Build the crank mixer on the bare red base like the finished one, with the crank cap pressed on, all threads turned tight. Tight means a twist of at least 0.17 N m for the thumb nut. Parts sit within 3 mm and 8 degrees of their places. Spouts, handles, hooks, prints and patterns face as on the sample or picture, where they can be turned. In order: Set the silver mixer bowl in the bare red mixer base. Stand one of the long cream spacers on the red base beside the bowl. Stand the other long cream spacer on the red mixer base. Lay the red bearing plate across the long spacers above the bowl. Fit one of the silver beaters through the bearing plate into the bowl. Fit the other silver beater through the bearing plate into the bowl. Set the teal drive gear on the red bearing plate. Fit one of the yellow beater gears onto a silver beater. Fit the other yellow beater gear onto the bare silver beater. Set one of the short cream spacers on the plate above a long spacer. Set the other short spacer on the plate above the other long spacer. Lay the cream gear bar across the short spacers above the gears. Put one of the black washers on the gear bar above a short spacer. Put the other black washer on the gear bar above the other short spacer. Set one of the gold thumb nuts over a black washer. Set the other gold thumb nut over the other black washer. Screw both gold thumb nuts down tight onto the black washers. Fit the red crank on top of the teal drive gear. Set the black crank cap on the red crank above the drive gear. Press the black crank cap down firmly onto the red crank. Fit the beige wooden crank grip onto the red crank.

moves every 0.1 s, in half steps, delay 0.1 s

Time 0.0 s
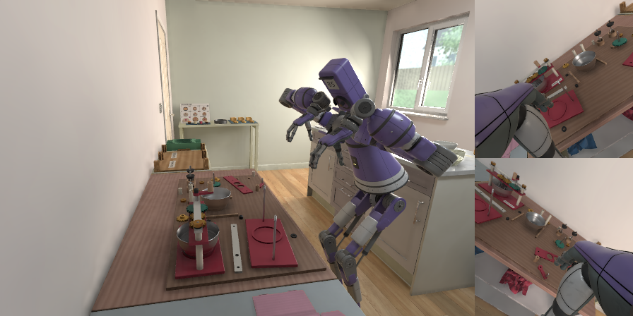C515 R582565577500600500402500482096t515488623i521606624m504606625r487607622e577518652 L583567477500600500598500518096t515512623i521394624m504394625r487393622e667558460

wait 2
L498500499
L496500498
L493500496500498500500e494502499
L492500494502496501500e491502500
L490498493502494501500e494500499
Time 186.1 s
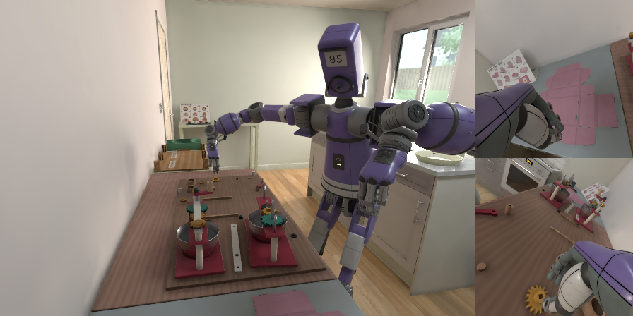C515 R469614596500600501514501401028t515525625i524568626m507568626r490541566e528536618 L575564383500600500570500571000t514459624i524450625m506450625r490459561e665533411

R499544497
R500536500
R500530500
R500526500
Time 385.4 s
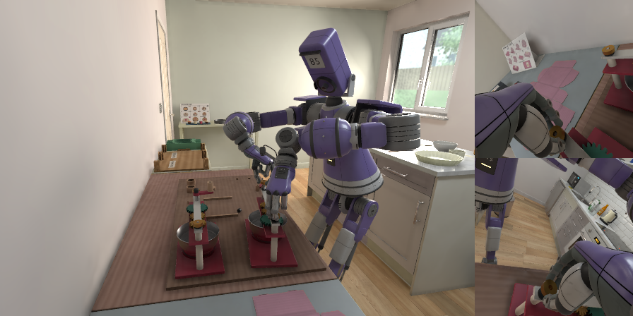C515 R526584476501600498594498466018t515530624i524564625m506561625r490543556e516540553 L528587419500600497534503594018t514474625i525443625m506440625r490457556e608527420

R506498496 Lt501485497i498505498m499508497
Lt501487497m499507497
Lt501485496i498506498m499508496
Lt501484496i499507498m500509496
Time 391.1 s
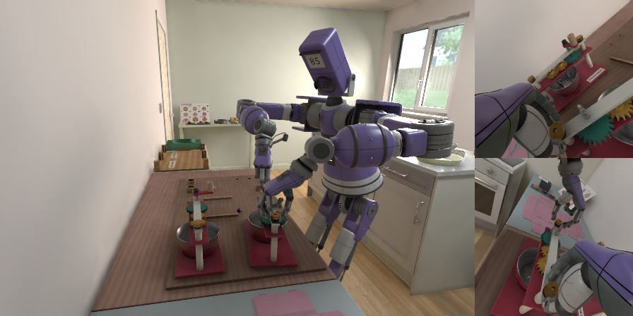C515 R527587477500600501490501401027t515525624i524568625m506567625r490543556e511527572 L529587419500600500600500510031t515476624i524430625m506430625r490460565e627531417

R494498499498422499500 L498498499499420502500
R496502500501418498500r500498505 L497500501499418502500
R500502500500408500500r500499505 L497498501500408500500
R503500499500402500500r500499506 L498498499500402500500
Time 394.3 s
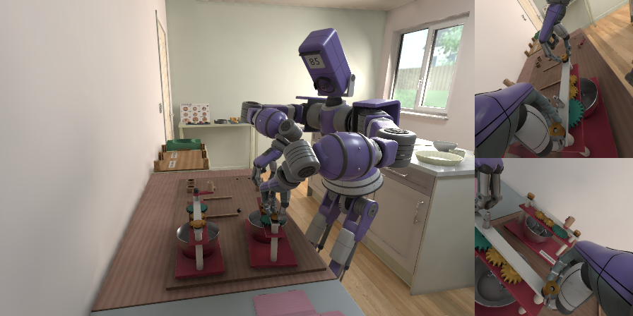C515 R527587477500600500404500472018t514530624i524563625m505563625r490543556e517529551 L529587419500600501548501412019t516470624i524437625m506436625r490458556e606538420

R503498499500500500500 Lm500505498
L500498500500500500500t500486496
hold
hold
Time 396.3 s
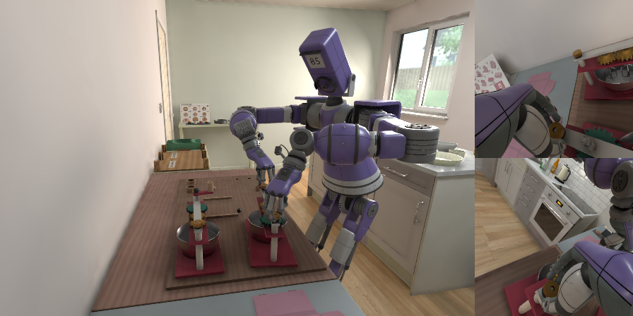C515 R526587477500600501574501432028t515525625i524568626m506568625r490540566e513537563 L529587419499600500551500586028t515474624i524431626m506431625r490460565e615535418

R501500498500384500500e540510386 L498500499499382497500e394504530
R501502498500382500500t500501500i499499500 L499500502499382497500i500502500e395496537
R501500498500410500500t500506500i499494500m500496500 L499500502499410497500t500495500i500507500m500505500e422484533
hold
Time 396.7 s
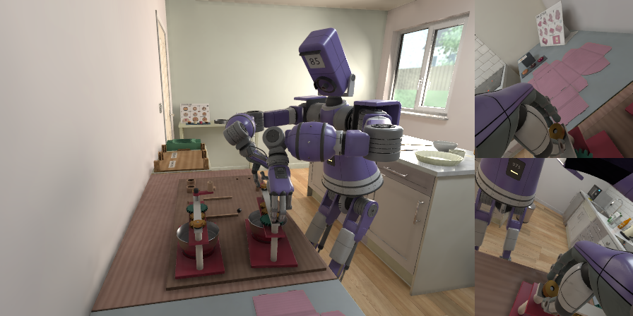C515 R527587476501600500600499502026t515526625i524566626m506568625r490540566e522538541 L529587419500600500478500597026t515473624i524434626m506433625r490460566e596534424

R499500502501490503500t500501500i500494500m500496501 Lt500495500i500507499m500505500e491484505
R501500503501496503500t500499499i500499499m500496500 L502500501500498500500t500499500i500503500m500501500
R500500500501526503500m500495500 L502500501500526500500t500494498i499505498m500503498r500500499e521486490
R498500499501572503500m500494500 L502500501500572500500t501487496i498508497m500506497r500500497
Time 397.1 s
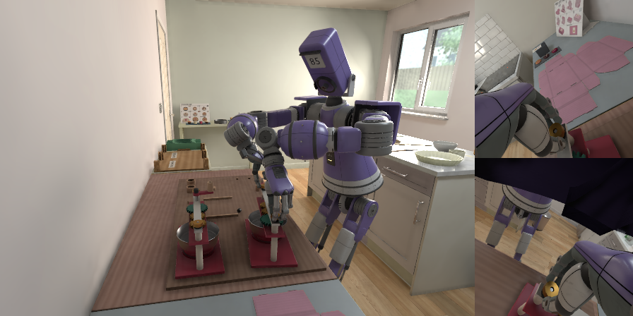C515 R527587476500600500600500502022t515525624i524564625m506563626r490540566e522538541 L529587419500600500478500598021t515472625i524437626m506435625r490460566e595532424

R498500504500608500500t500507499i500496500m500498499e446502614 L502500501501606498500t501484495i498509497m500507497
R498500504500618500500t501512498i499493499m500496497r500500497 L502500501501618498500r500500497
R499500502498616499500t502517496i499491498m500493496e464478609 L503500499502616501500r500500497
R502500501498608499500m500491496r500500497 L503500499502606501500
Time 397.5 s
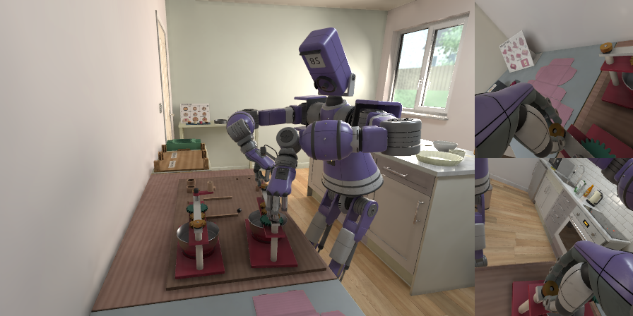C515 R527587476499600501573501432019t514528624i524563626m506563625r490540564e513536563 L529587419501600500552500585019t516470624i524438626m506436625r490460562e614531418

R501498503498602499500r500500497e488434561 L503498499502600501500r500500497
R502498501498588499500i498491497r500500497 L503498499501588503500
R502500501498578499500r500500497 L503500499501580503500m500507498r500499497
R504500502498574499500e505450507 L503500499500576500500
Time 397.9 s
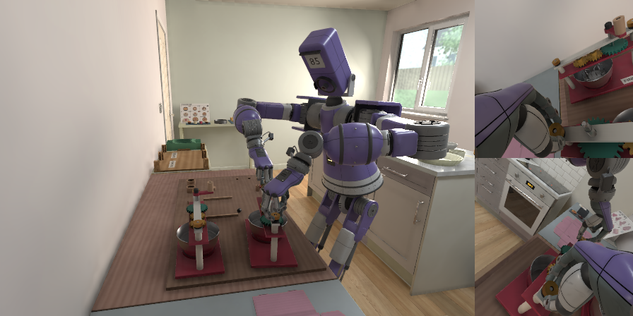C515 R527587476500600501517501401019t514528624i524562625m507562625r490540560e511523572 L529587420500600500593500537019t516470624i524438626m506436625r490459558e626532417

R505500503500576500500r500501497e500494500 L501500498500578500500
R504500502500582500500e496538494 L502500496502582501500t500486496r500499499
R503500499498588499500e497558479 L502500496502586501500
R503498499497592501500t504515496r500501499 L500500496500590500500
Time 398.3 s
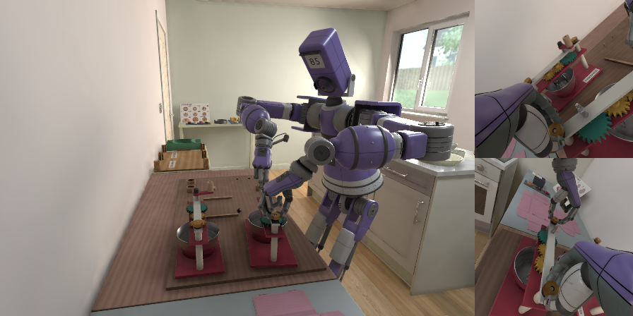C515 R527588477501600500461501408019t514529624i524563625m507563625r490541557e511527570 L529587419500600500598500482019t516470624i524438626m506436625r490458557e626533417

R504500500499594502500 L499500497502594501500r500499499
R504500497502602501500 L499500497502604501500
R504500497502610501500t503513496i499491497m499492497r500501499e530498403 L499500497502612501500t500487496m500506497
R504498497499584502500t501506499i499496499m500497499e529488423 L498498499502584501500t500494499i499504499m500503499
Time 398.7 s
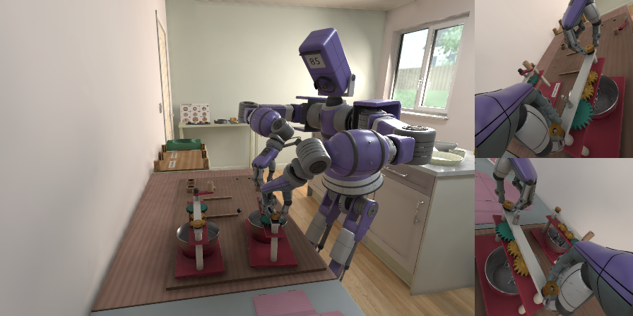C515 R527588477501600500411501454019t515529624i524563625m507563625r490542556e515529556 L529588419500600500563500423019t516470624i524438626m507436625r490457556e612537419

Rt500499500i500501500m501500500r500499500 Lt500501500i500499500m500499500r500501501
R503498499500476500500i500502500m500501500r500499501 L500498500500476500500
R502500501503424499500t500498500i500503500m500501500 L500500500498426499500t499501500i500499500m500498500
R501500503502400501500t500498500i500503500m500502499e472494584 L501500498498400499500t499501500i500498500m500498500
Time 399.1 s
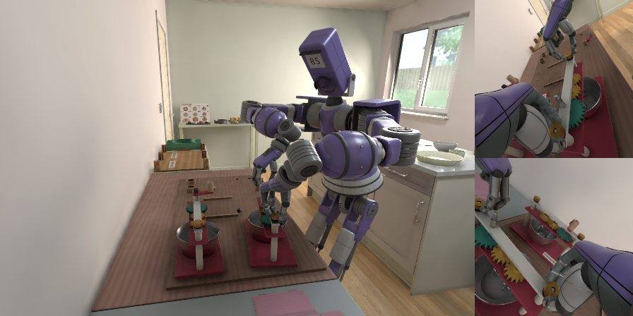C515 R527587476501600500414501449023t515527624i524565625m507565626r490542557e515528556 L529588419501600500568500426023t516472624i524436626m507434625r490458557e613537419

R501500503499398502500t500497500i500503500m500503499 L500500500499398502500t500503500i500497500m500497500
R501500503498404499500t500498500i500502500 L500500500499404502500t500502500i499497500m500497500
R499500502499408497500t500499500e491488554 L502500501500408500500m500499500e544480497
R497500501501410498500i500502500m500501500r500499503 L501500503500410500500i500498500r500501504
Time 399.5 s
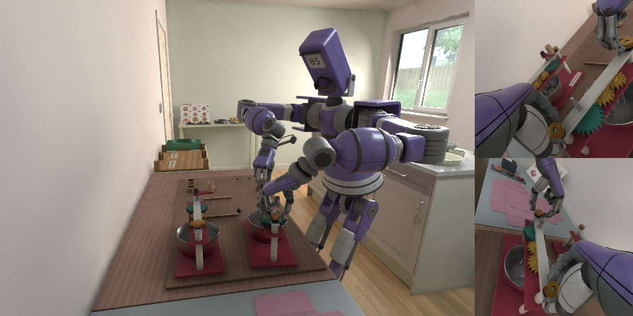C515 R527588477500600501466501406028t515525624i524568625m507568625r490542557e511527570 L529588419501600499599499486028t515474624i523432626m507431625r490458557e626534417

R496498500500414500500i500501500r500499505 L499498502501412503500i500499499r500501505
R498500499498418499500r500499506 L498500499499416502500t500501500r500502506
R496500498498418499500r500499506e498530495 L497498496499416502500r500501505
R498500499500414500500 L498498499500414500500
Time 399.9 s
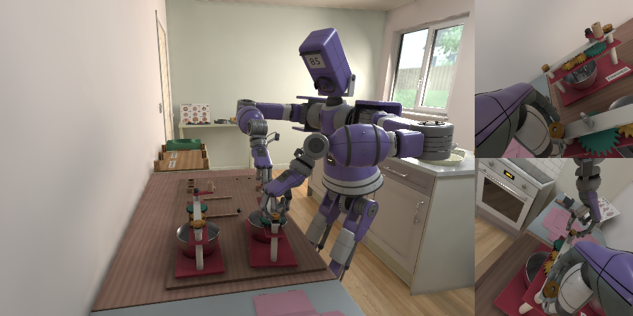C515 R527588477500600501524501403029t515525624i524569625m507569625r490540564e511529572 L529588419500600500590500544029t515475624i523431625m507431625r490460564e626533417

R498500499500404500500e506544456 L497498501500406500500r500500502
R501500498500398500500 L497500501500398500500
R501500498498390499500 L498502499498390499500r500500501
R501500498500384500500e537516393 L498502499498384499500
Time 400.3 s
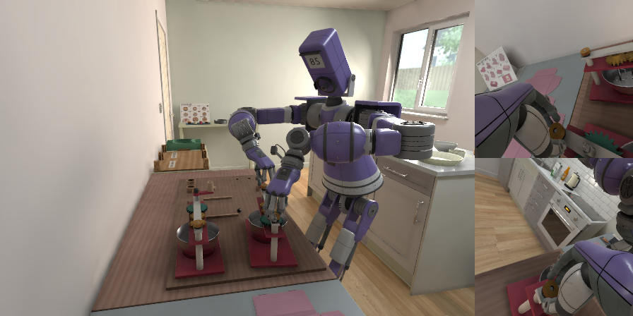C515 R527587477500600500575500434029t515525624i524569625m507569625r490540565e512536565 L529587419499600500549500587029t515475624i523431625m507431625r490460565e616533418

R501500498500382500500 L498500499498382499500
R501498498500394500500t500504500i500496500m500496500 L499500502499396497500t500496500i500503500m500504500e408498537
R502502501502440501500t500505500i500495500m500495500 L501502503501440498500t500495500i500504500m500505500
Rt500505500i500495500m500495500 Li500504500m500505500
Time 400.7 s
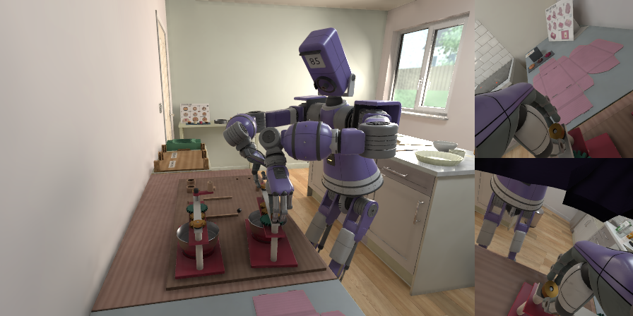C515 R527587476502600500600498504025t515526624i524566626m507567625r490540565e521538543 L529587419500600500476500597025t515473624i523433625m507434625r490460566e597534424

R499500502501496503500t500499500i500494500m500495500 L502500501501496498500t500501500i500504500m499500500e495492502
R500500500501512503500i500500499m500498500 L500500500501512498500i500502501m500499500e506480496
R498502499501554503500t501507499i499498499e466500559 L500500500500554500500t500494499i500502500m500504499
R496500503499596502500t502513497i499495498m499496498r500501498 L502500501500594500500t501488497i499504498m500507498r500500497
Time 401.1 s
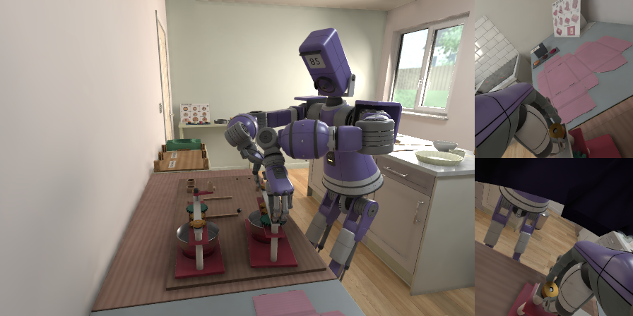C515 R527588476500600500600501492021t514527624i524564625m507563625r490540565e520538544 L529587419500600500487500599023t515472624i524436626m506435626r490460566e597530423

R498500504500616500500t502517496i499491498m499494497r500500497e449496622 L504500502500614500500t500490498m500506498
R501500503498618499500t502514496m499493497r500500497 L502500501500618500500t500490498m500506498r500500497
R502498501498612499500t503514496i498490497m500492497r500500497e473468596 L502500501502612501500t499489497i500504499m500507497r500500497
R502498501498604499500m500493497r500500497e484440573 L503500499502604501500t499487496i499505499m500508497
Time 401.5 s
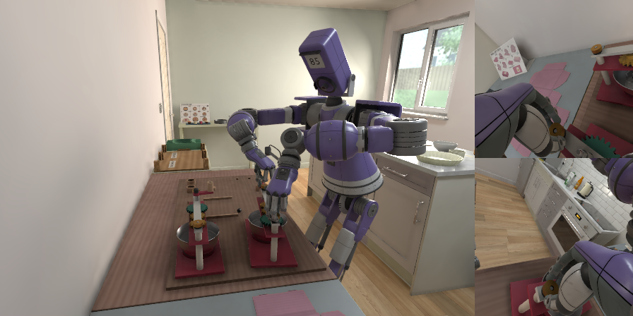C515 R526588476499600501564501423018t513530624i524563625m506562625r490540562e512535566 L529587419500600500561500579020t516470624i523436625m506436626r490460562e617531418

R502498501498592499500r500500497 L501500498502592501500t499486496i499506499r500500497
R504498502498582499500 L501500498502582501500i499506498m499509496r500499497
R504500502498576499500r500501497 L501500498502576501500
R505500503500576500500e504470500 L501500498502578501500r500499498
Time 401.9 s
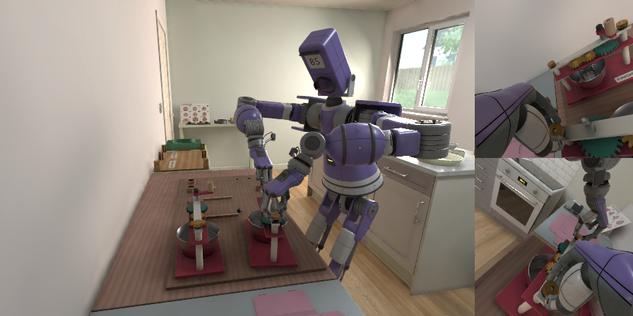C515 R526588477500600501510501400018t513530624i524563625m506562625r490541558e512522572 L529588419501600500595500530019t516470624i523436625m506436625r490459558e627532417

R505500503500580500500e498518495 L501500498502580501500
R504500500498584499500t504514496r500501499e495554487 L501500498502582501500
R503498499497590501500 L501500498500588500500r500499499
R504498497499592502500 L499498497502592501500
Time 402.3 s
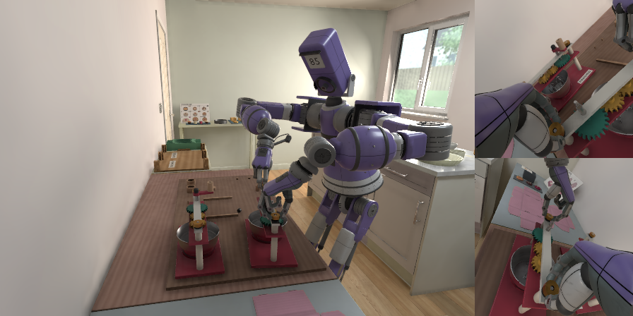C515 R527588477501600500453501412018t513530624i524564625m506562625r490542556e511527569 L529588419501600499596499472019t516470624i524436625m506436625r490458557e625533417

R505498498499600502500r499501499 L499500497502598501500e431530509
R504498497500606500500 L499500497502606501500
R504498497500596500500 L500498500502596501500
R504498497501560503500 L499498502502560501500t497487496r500499499
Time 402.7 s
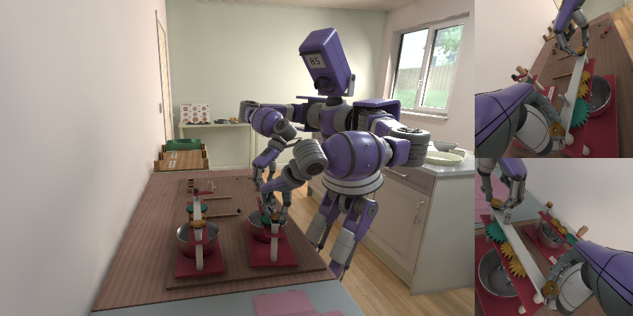C515 R527588477501600500407501463018t513530624i524564625m506562625r489543556e516529554 L529588419499600500555500417019t517470624i524436625m506436625r490458556e609538420

hold
L499498502501504498500
R504498497500500500500 L499498502501500498500
Lt498488496i499504499m500508497
